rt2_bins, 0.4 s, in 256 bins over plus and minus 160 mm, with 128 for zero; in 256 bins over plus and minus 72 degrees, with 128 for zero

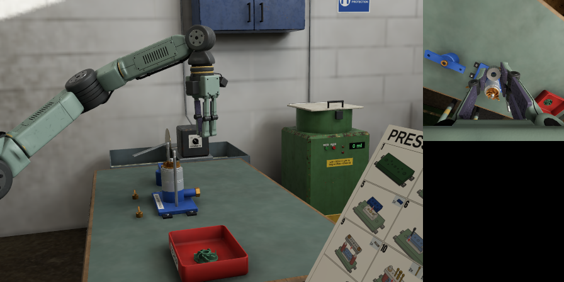R 795 37 189, 1 0 -100, 49 -87 0, 27. Base. Camera 582 -1113 370, 19 96 -18, 98 -20 -3

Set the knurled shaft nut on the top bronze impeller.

0 68 96 128 129 128 185 254 128 128 128
